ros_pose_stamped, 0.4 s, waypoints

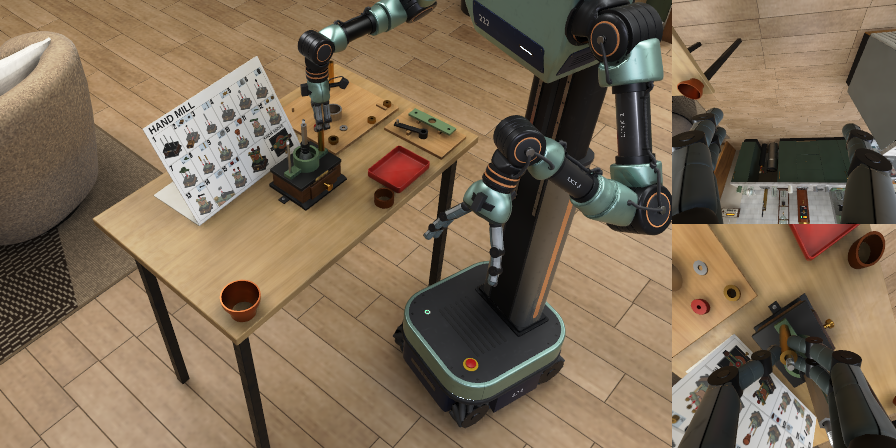R 373 -398 175, 2 5 -100, 22 97 5, 5, tips 0 -10 145, 12 12 146, -12 12 146. L 470 333 410, 44 8 -89, -18 98 0, 126, tips 0 75 145, 12 -74 147, -12 -74 147. Base. Camera 1069 951 1382, -33 -60 -73, -87 50 -2
right_pose: {position: {x: 0.3735, y: -0.3985, z: 0.1752}, orientation: {x: 0.110, y: 0.994, z: 0.025, w: 0.006}}
right_gripper: {position: 0.0049}
right_thumb: {thumb_x: 0.0000, thumb_y: -0.0100, thumb_z: 0.1447}
right_index: {index_x: 0.0115, index_y: 0.0116, index_z: 0.1455}
right_middle: {middle_x: -0.0115, middle_y: 0.0123, middle_z: 0.1458}
left_pose: {position: {x: 0.4696, y: 0.3332, z: 0.4104}, orientation: {x: -0.086, y: 0.969, z: 0.022, w: 0.230}}
left_gripper: {position: 0.1261}
left_thumb: {thumb_x: 0.0000, thumb_y: 0.0751, thumb_z: 0.1454}
left_index: {index_x: 0.0115, index_y: -0.0741, index_z: 0.1465}
left_middle: {middle_x: -0.0115, middle_y: -0.0741, middle_z: 0.1465}
base: {forward: 0.0000, left: 0.0000, turn_left: 0.000}

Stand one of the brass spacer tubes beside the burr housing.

right_pose: {position: {x: 0.3726, y: -0.3993, z: 0.1764}, orientation: {x: 0.110, y: 0.994, z: 0.025, w: 0.006}}
right_gripper: {position: 0.0103}
right_thumb: {thumb_x: 0.0000, thumb_y: -0.0137, thumb_z: 0.1449}
right_index: {index_x: 0.0115, index_y: 0.0147, index_z: 0.1461}
right_middle: {middle_x: -0.0115, middle_y: 0.0153, middle_z: 0.1463}
left_pose: {position: {x: 0.4694, y: 0.3329, z: 0.4105}, orientation: {x: -0.086, y: 0.969, z: 0.023, w: 0.231}}
base: {forward: -0.0001, left: 0.0000, turn_left: 0.000}
